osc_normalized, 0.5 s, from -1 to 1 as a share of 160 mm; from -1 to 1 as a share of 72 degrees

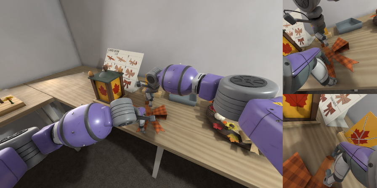R 662 -47 11, -28 -3 -96, 95 10 -29, 29, tips 16 17 107, 16 78 107, 6 43 73, -10 40 66. L 504 -13 16, -2 -21 -98, -99 11 0, 32, tips 15 -14 124, 15 -80 125, 6 -44 74, -10 -40 66. Base. Camera 205 0 405, 83 0 -56, 0 -100 0

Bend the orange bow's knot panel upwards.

[-0.074, 0.002, 0.002, 0.000, 0.000, 0.000, 0.40, 0.000, 0.000, 0.000, 0.000, 0.000, 0.000, 0.000, 0.000, 0.000, 0.000, 0.000, 0.000, 0.000, 0.000, 0.000, 0.000, 0.000, 0.000, 0.36, 0.006, 0.000, -0.001, 0.000, 0.000, 0.000, 0.000, 0.000, 0.000, 0.000, 0.000, 0.000, 0.000, 0.000, 0.000]
